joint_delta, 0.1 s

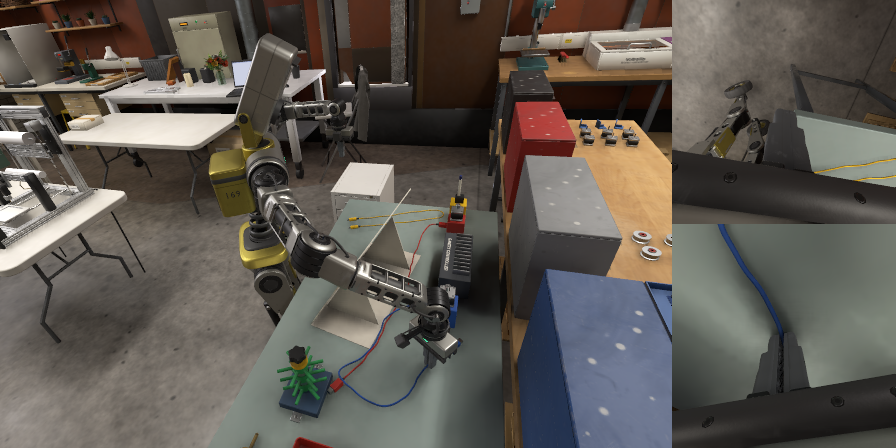R joints 84 80 -113 61 104 -65 -45, 350 -632 896, 0 0 -100, -38 93 0, 3. L joints 87 74 -81 116 92 -96 -82, 379 330 1062, 0 0 -100, 84 -55 0, 0. Torso joints 485. Base. Camera 73 -1121 1719, 13 81 -57, 97 -23 -10

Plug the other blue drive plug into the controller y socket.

R497526504518493502485497 L500499500499500500500500
